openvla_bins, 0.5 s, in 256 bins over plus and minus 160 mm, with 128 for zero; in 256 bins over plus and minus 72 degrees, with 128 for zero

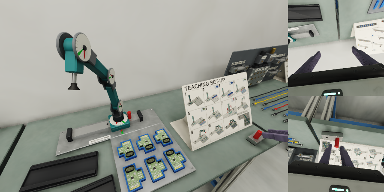R 553 167 547, -28 14 95, -93 21 -31, 33. L -507 78 263, -27 22 94, -93 20 -31, 128. Base. Head -15 34. Camera 525, 0 -83 -55

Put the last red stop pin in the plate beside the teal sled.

124 129 136 128 128 128 67 128 128 128 128 128 128 255 128 128 128 128 128
